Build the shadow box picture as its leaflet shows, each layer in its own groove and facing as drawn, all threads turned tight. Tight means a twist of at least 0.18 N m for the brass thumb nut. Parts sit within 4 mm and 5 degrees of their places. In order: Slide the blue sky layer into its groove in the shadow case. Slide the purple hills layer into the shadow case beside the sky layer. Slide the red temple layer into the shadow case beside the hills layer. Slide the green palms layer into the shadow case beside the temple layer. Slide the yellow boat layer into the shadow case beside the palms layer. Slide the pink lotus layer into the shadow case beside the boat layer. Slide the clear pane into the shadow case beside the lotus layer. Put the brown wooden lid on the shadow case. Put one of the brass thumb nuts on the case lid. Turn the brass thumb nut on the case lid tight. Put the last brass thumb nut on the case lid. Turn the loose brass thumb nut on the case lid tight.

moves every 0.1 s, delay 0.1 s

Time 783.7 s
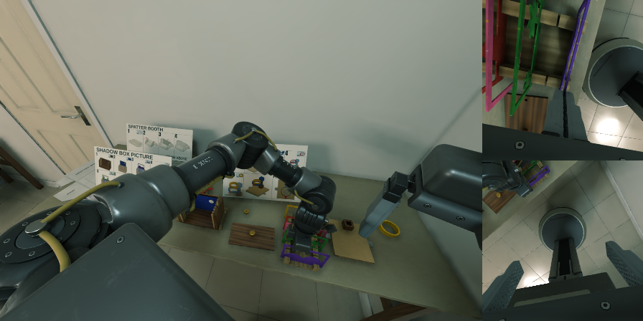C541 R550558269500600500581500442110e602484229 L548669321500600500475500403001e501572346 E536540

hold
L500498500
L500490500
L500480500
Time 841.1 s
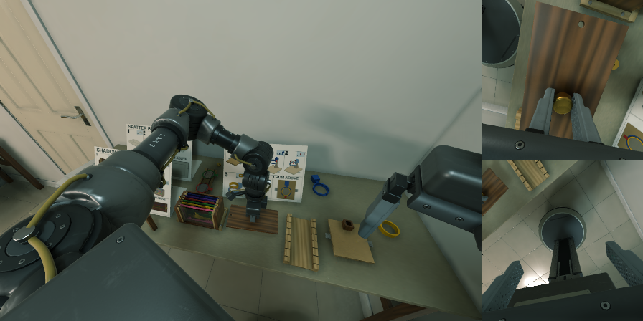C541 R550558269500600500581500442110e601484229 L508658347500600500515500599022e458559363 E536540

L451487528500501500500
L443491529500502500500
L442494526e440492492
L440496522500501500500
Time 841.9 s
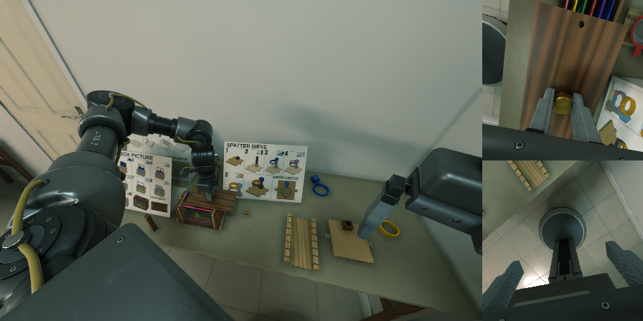C541 R550559269500600500581500442110e602484229 L467651366501600500518500598022e410555356 E536540

L476518508
L491516504
L499511501
L501508500
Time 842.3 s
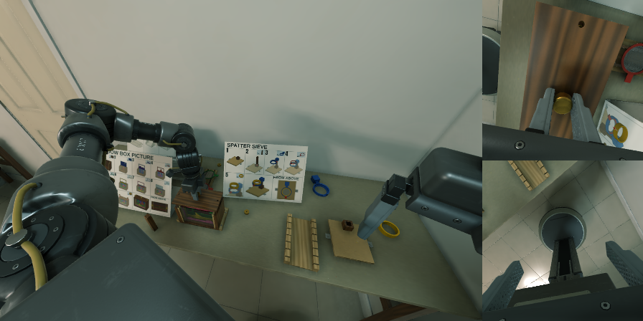C541 R550559269500600500581500442110e602484229 L451658370500600500520500598022e402558352 E536540

L501507499
L500504499
hold
hold
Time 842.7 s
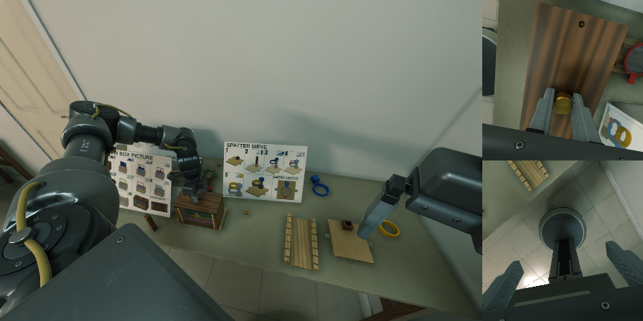C541 R550559269500600500581500442110e602484230 L450661370500600500520500598022e402559352 E536540

hold
hold
hold
hold
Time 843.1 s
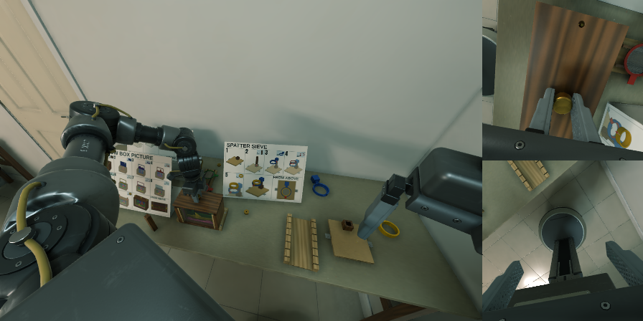C541 R550559269500600500581500442110e602484229 L450661370500600500520500598022e402559352 E536540

L500499499
hold
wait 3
L500502499
L500506499
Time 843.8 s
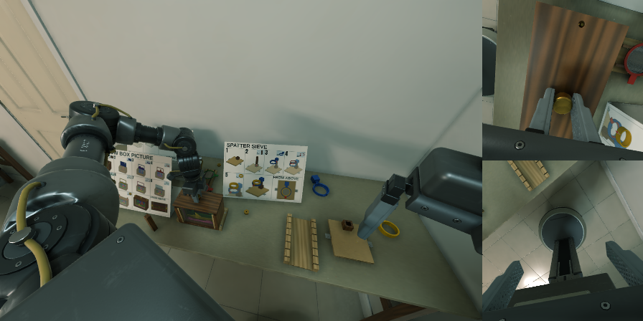C541 R550559269500600500581500442110e602484229 L451661370500600500520500598022e402559352 E536540

L500508499
L500507500
hold
hold
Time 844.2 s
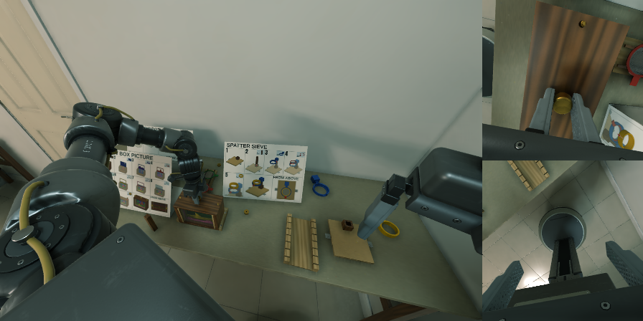C541 R550559269500600500581500442110e602484229 L451664370500600500520500598022e403561352 E536540

hold
L500500499500500500519
hold
hold
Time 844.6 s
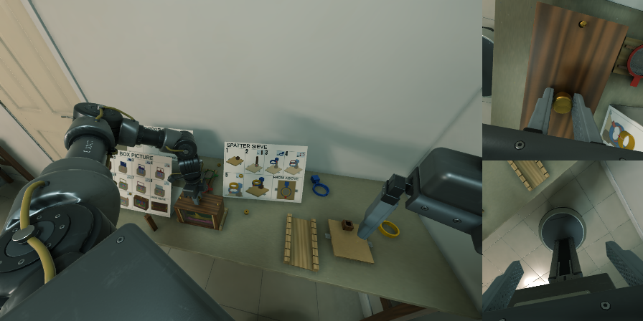C541 R550559269500600500581500442110e602484230 L451664370500600500520500598032e403561353 E536540

hold
L503492500e501494501
L507478501e501487501
L522471502
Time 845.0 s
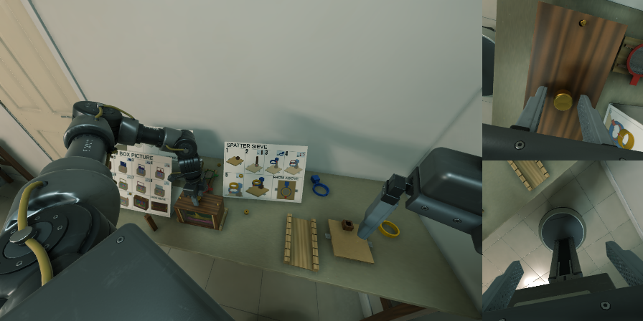C541 R550559269500600500581500442110e602484229 L451662370500600500520500598041e403560353 E536540

L543475504
L558486506
L564496507500499500500
L565504506
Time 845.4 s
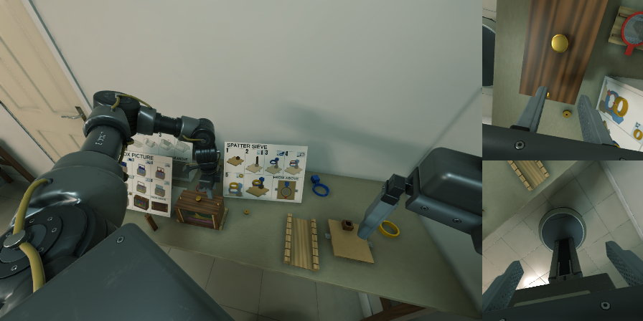C541 R550559269500600500581500442110e602484230 L470653372500600500520500598041e416555358 E536540

L565510506e564505513
L558520505e562511508
L549533504
L536546503
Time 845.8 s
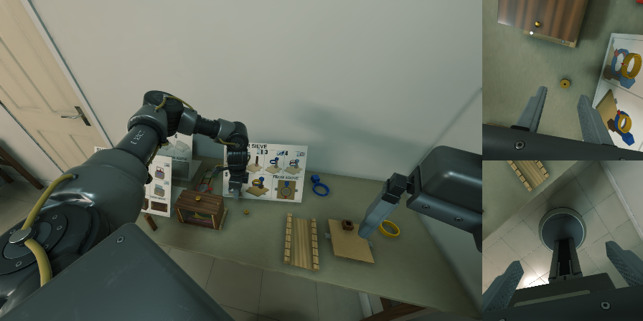C541 R550558269500600500581500442110e601484229 L497659375500600499519501598041e443558364 E536540

L518557502
L505556502
L499545501
L498527500
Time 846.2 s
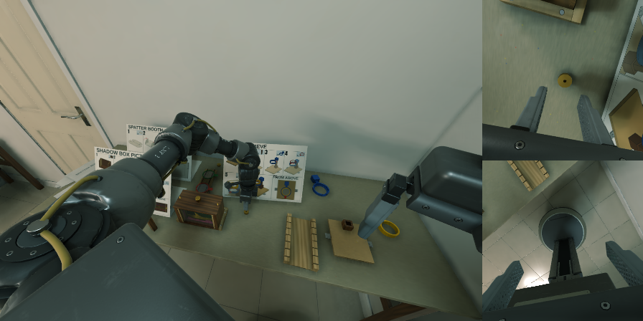C541 R550559269500600500581500442110e601484229 L505682375500600499519501598041e457573362 E536540

L498511500
hold
hold
hold
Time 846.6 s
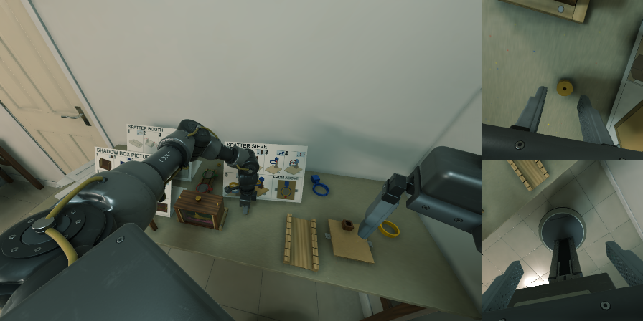C541 R550559269500600500581500442110e602484229 L504687375500600500519500598041e459578361 E536540

hold
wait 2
L500500500
hold
hold
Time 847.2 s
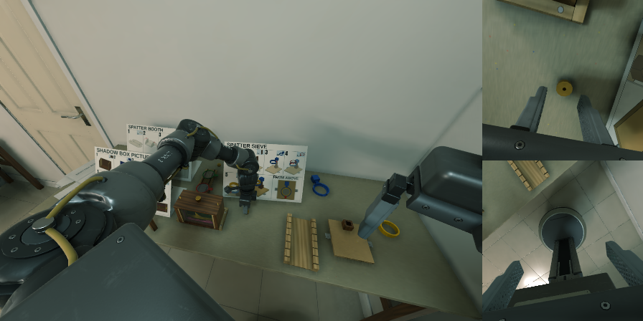C541 R550559269500600500581500442110e602484229 L504687376500600500519500598041e459578361 E536540

L500512501
L501523502
L501525501
L501519501500500500460
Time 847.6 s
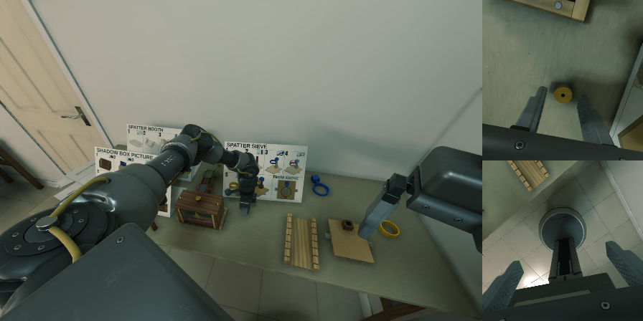C541 R550559269500600500581500442110e602484229 L504693376500600500519500598041e461581360 E536540

L500509500500500500460
L500502500501500500462
hold
L500498499
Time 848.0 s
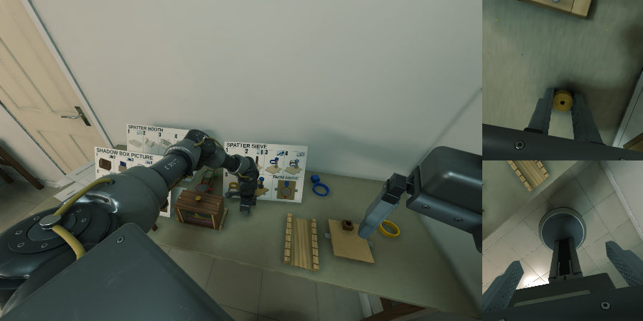C541 R550559269500600500581500442110e602484229 L504697376500600500519500598024e463585359 E536540

L500490500
L500479500
L500465500
L500452500
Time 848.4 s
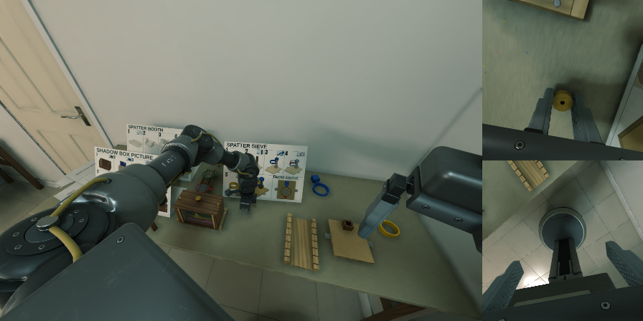C541 R550559269500600500581500442110e602484229 L504690376500600501519499598024e461582360 E536540

L500445500
L500445499
L499456500e492470504
L499470500e496477502
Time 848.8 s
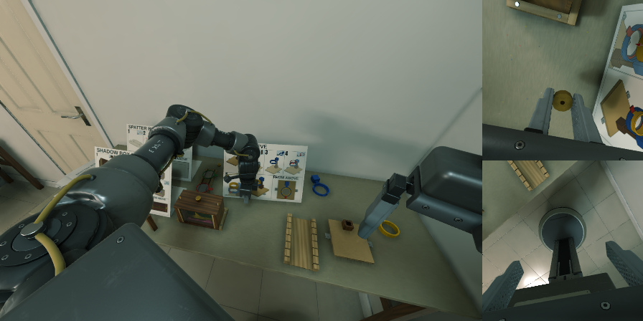C541 R550559269500600500581500442110e602484229 L505668376501600501519499598024e455567363 E536540

L500484500
hold
hold
hold
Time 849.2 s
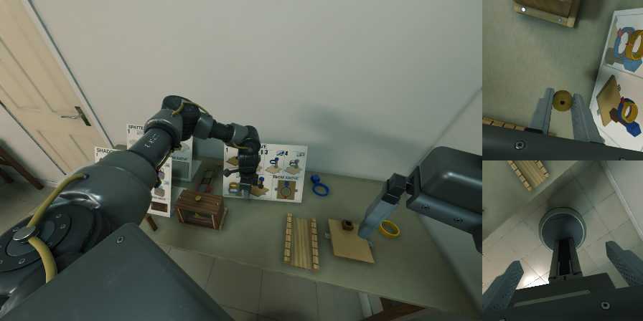C541 R550559269500600500581500442110e602484229 L504662376500600500519500598024e453561364 E536540

hold
hold
L501500499
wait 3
L492492500500490500500
